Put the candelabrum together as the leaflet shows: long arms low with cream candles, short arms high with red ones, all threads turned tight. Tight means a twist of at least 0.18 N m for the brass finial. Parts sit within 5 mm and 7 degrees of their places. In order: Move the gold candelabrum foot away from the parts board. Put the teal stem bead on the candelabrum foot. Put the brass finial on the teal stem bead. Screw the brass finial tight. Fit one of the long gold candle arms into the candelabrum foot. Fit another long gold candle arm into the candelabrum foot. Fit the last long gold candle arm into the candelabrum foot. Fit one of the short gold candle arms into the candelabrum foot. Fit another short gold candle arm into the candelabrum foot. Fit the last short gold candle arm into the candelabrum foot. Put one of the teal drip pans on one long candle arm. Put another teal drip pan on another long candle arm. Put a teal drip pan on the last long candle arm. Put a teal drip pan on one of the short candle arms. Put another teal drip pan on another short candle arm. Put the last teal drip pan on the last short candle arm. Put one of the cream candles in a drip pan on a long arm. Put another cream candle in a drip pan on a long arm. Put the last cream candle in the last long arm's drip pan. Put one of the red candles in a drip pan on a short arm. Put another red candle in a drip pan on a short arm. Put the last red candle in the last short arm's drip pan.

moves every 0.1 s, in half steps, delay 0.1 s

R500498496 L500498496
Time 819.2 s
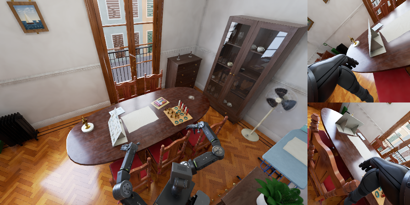C542 R607801465500600500421500562080t513490603i518589604m503590605r489590602l476588586e637758379 L443786397500600500579500439080t513510603i518411604m503410605r489410602l476412586e454738307

R500494496 L500494496
R500482496e500484502 L500482496e502484502
R500464498e500468502 L500464498e502466502
R500446498e500452502 L500446498e502452502
R500436496e498444502 L502436496e502446502
R500436496e498444502 L502436496e502446502
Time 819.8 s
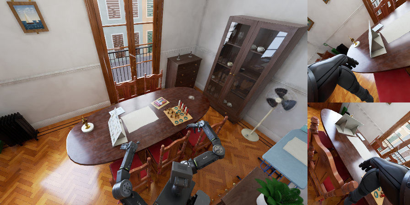C542 R607795465500600500421500562080t513490603i518589604m503590605r489590602l476588586e637751379 L443780397500600500579500439080t513510603i518411604m503410605r489410602l476412586e454731307

R500442496e500446502 L500442496e502448502
R500444498e500448502 L500446496e500448502
R500444498e500448502 L500446498e500448502
R500444498e500448502 L500446496e500446502
R502448496e500448502 L500448496e500446502
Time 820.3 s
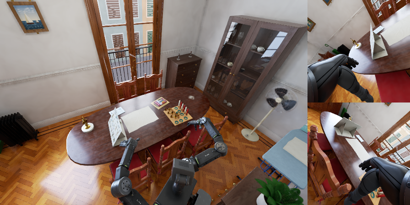C542 R607783465500600500421500562080t513490603i518589604m503590605r489590602l476588586e637739379 L443768397500600500579500439080t513510603i518411604m503410605r489410602l476412586e454719307

R502458496e502450502 L500458496e500448502
R500472496 L500472496e500464504
hold
hold
hold
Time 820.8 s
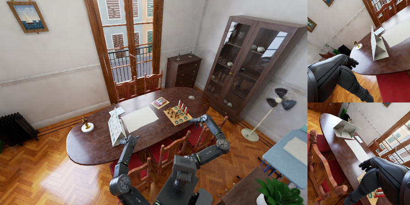C542 R607776465500600500421500562080t513490603i518589604m503590605r489590602l476588586e637732379 L443761397500600500579500439080t513510603i518411604m503410605r489410602l476412586e454713307

hold
hold
B500501500
B501505498
B503510495
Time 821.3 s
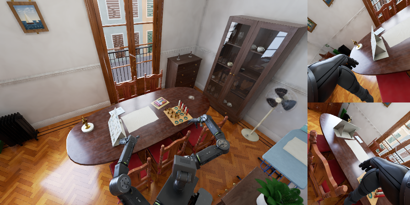C542 R607776465500600500421500562080t513490603i518589604m503590605r489590602l476588586e637732379 L443761397500600500579500438080t513510603i518411604m503410605r489410602l476412586e453713306

R498496494 B505517491
L496500494 B507523488
B508529486
B510535483
B511541480
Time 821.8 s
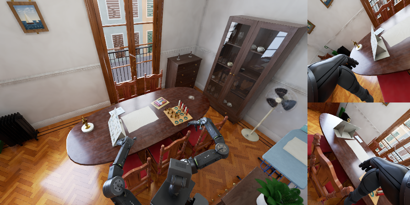C542 R603776453500600500424500565080t513490603i518589604m503590605r489590602l476588586e629732366 L435761394500600500576500435080t513510603i518411604m503410605r489410602l476412586e442713302

B513545478
B515550476
B516554473
B517558471
B518561470
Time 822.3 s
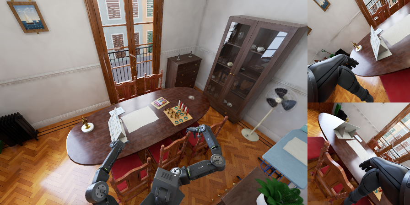C542 R593776431500600500431500572080t513490603i518589604m503590605r489590602l476588586e610732342 L421761388500600500569500428080t513510603i518411604m503410605r489410602l476412586e418713297

B519564468
B520567467
B520568467
B520569466
B521570465
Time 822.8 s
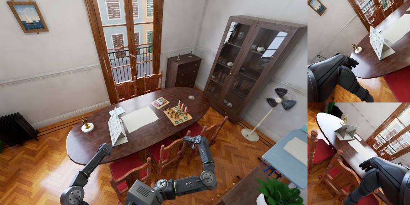C542 R577776404500600500440500580080t513490603i518589604m503590605r489590602l476588586e583732313 L400761383500600500560500420080t513510603i518411604m503410605r489410602l476412586e387713292

B521570465
B521569466
B521568467
B520567467
B519565468
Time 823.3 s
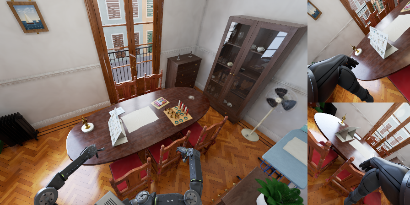C542 R557776378500600500451500587080t513490603i518589604m503590605r489590602l476588586e551732288 L379761380500600500549500413080t513510603i518411604m503410605r489410602l476412586e354713292

B518562469
B517558471
B516554473
B515550475
B513546478
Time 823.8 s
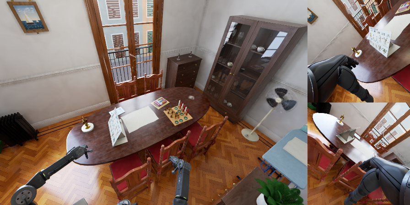C542 R538776359500600500461500592080t513490603i518589604m503590605r489590602l476588586e523733270 L361761380500600500539500408080t513510603i518411604m503410605r489410602l476412586e327713295

B512541480
B510536483
B508530485
B506524488
B505518491
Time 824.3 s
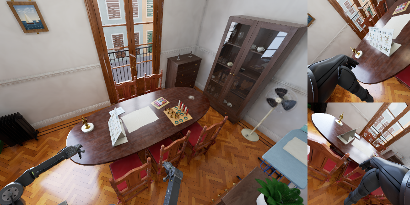C542 R526776348500600500467500594080t513490603i518589604m503590605r489590602l476588586e505733260 L351761380500600500533500406080t513510603i518411604m503410605r489410602l476412586e312713298

B504511495
B502505497
B502503498
B505506495
B511512491
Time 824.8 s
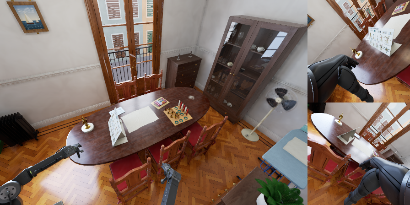C542 R524776347500600500468500595080t513490603i518589604m503590605r489590602l476588586e501733259 L350761381500600500532500405080t513510603i518411604m503410605r489410602l476412586e308713300

B516518487
B521523483
B526527479
B530532476
B534536473
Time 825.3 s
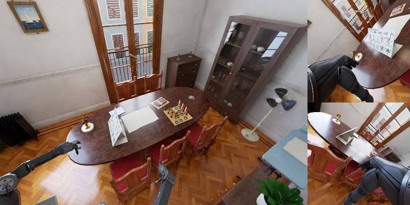C542 R514776345500600500475500597080t513490603i518589604m503590605r489590602l476588586e485732259 L342761391500600500525500403080t513510603i518411604m503410605r489410602l476412586e295713313

B538539470
B541543467
B544546465
B546548463
B548550462
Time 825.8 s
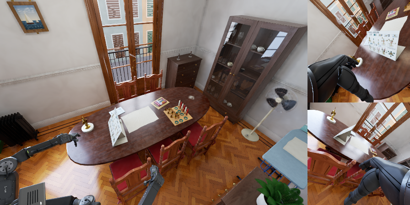C542 R496776343500600500487500599080t513490603i518589604m503590605r489590602l476588586e457732261 L332761411500600500513500401080t513510603i518411604m503410605r489410602l476412586e276713339

B549551461
B550551460
B550551460
B550552460
B549551461
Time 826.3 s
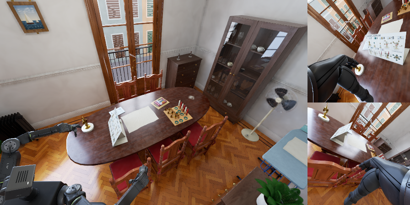C542 R475776344500600500502500600080t513490603i518589604m503590605r489590602l476588586e424732269 L323761436500600500498500400080t513510603i518411604m503410605r489410602l476412586e257713373

B548549462
B545547464
B542544466
B539541469
B536538471
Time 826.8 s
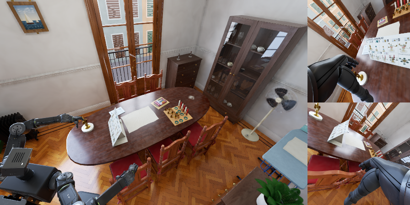C542 R457776347500600500516500599080t513490603i518589604m503590605r489590602l476588586e397733279 L318761458500600500484500401080t513510603i518411604m503410605r489410602l476412586e244713405

B533534474
B528530477
B523525481
B519520485
B514515489
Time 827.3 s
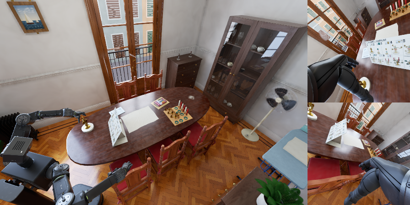C542 R446776351500600500524500597080t513490603i518589604m503590605r489590602l476588586e380733288 L317761473500600500476500403080t513510603i518411604m503410605r489410602l476412586e239712425

B508509493
B504504497
B501503498
B499505495
B498509491
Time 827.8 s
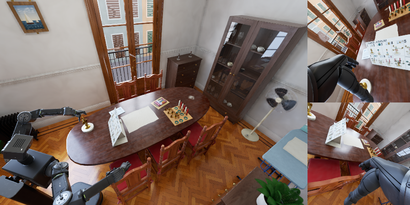C542 R444776350500600500526500597080t513490603i518589604m503590605r489590602l476588586e377733289 L317761474500600500475500403080t513510603i518411604m503410605r489410602l476412586e238712429

B498514487
B498519483
B497523480
B497527476
B497531472
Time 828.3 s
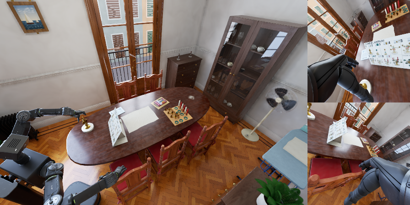C542 R433776340500600500532500595080t513490603i518589604m503590605r489590602l476588586e362732283 L315761473500600500468500405080t513510603i518411604m503410605r489410602l476412586e233713433

B496535468
B495539465
B495543462
B496546459
B496549455
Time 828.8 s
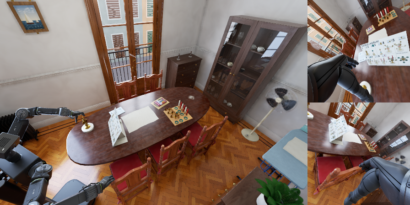C542 R410776322500600500545500589080t513490603i518589604m503590605r489590602l476588586e332732276 L311761470500600500455500410080t513510603i518411604m503410605r489410602l476412586e224713441

B495553452
B495556450
B495559448
B494561445
B494564442
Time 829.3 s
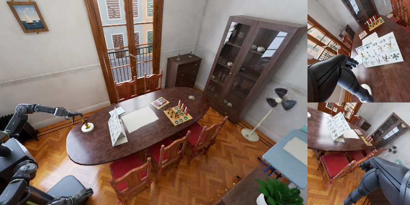C542 R374776303500600500561500579080t513490603i518589604m503590605r489590602l476588586e289732273 L306761467500600500439500421080t513510603i518411604m503410605r489410602l476412586e215713456

B495566440
B495568439
B494570438
B494571436
B495573434
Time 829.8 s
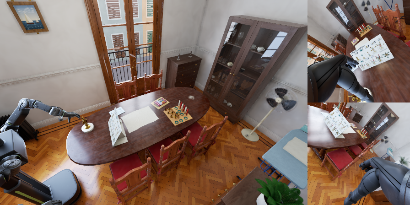C542 R327776289500600500578500563080t513490603i518589604m503590605r489590602l476588586e237732280 L298761465500600500422500437080t513510603i518411604m503410605r489410602l476412586e207713475

B495574433
B494574433
B494575433
B494576433
B494575432
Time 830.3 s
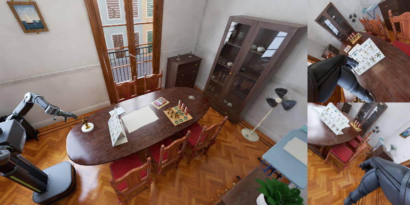C542 R273776288500600500591500541080t513490603i518589604m503590605r489590602l476588586e184732301 L290761465500600500409500459080t513510603i518411604m503410605r489410602l476412586e204713497

B495575432
B495575433
B494574434
B494573434
B495572435
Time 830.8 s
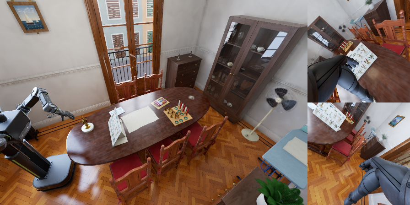C542 R221776300500600500599500517080t513490603i518589604m503590605r489590602l476588586e138732335 L282761467500600500401500483080t513510603i518411604m503410605r489410602l476412586e207713520

B495570437
B494568438
B494567440
B495565442
B495562444
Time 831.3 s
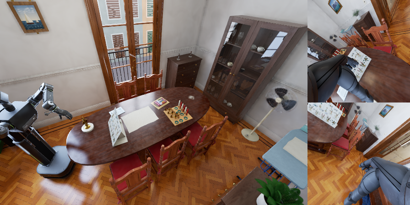C542 R177776321500600500600500494080t513490603i518589604m503590605r489590602l476588586e105732375 L275761470500600500400500506080t513510603i518411604m503410605r489410602l476412586e215713539

B495559447
B495557449
B495554452
B495550454
B495547457
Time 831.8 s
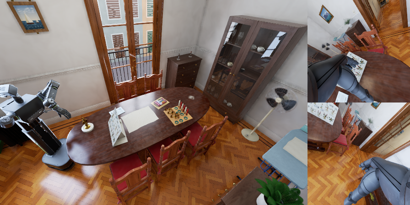C542 R146776347500600500597500475080t513490603i518589604m503590605r489590602l476588586e085733413 L270761474500600500403500525080t513510603i518411604m503410605r489410602l476412586e224713553

B495544461
B496540464
B497536467
B497532471
B496528475
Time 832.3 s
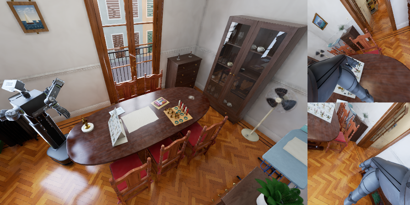C542 R128776368500600500593500462080t513490603i518589604m503590605r489590602l476588586e076733441 L267761477500600500407500538080t513510603i518411604m503410605r489410602l476412586e232713561

B497524478
B498520482
B498516486
B498511490
B499507494
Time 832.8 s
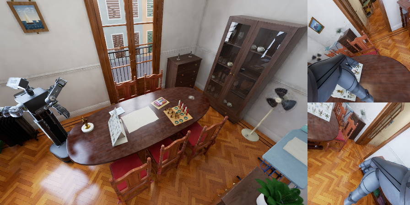C542 R120776378500600500590500456080t513490603i518589604m503590605r489590602l476588586e072733455 L266761479500600500410500543080t513510603i518411604m503410605r489410602l476412586e236713565

hold
hold
hold
L503514522490500504500t500495501i500505501m500506500r500506500l500504502
L508532546478500509500t500489501i500511501m500511500r500511500l500508504
